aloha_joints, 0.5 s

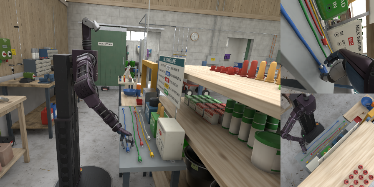R joints 21 72 -82 103 -22 -56 88, 347 -411 873, 9 -48 -87, 100 1 9, 27, tips 13 19 105, 20 59 105, 5 59 105, -8 34 56, -18 33 50. Torso joints 837. Base. Camera 286 -1303 1431, 13 96 -24, 99 -12 6
[0.368, 1.253, -1.440, 1.798, -0.376, -0.971, 1.544, 0.34, 0.013, 0.019, 0.105, 0.020, 0.059, 0.105, 0.005, 0.059, 0.105, -0.008, 0.034, 0.056, -0.018, 0.033, 0.050, 0.837, 0.000, 0.000, 0.000]

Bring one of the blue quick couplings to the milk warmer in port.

[0.357, 1.228, -1.437, 1.727, -0.402, -0.929, 1.573, 0.30, 0.013, 0.023, 0.105, 0.020, 0.056, 0.105, 0.005, 0.057, 0.105, -0.008, 0.034, 0.056, -0.018, 0.033, 0.050, 0.837, 0.000, 0.000, 0.000]
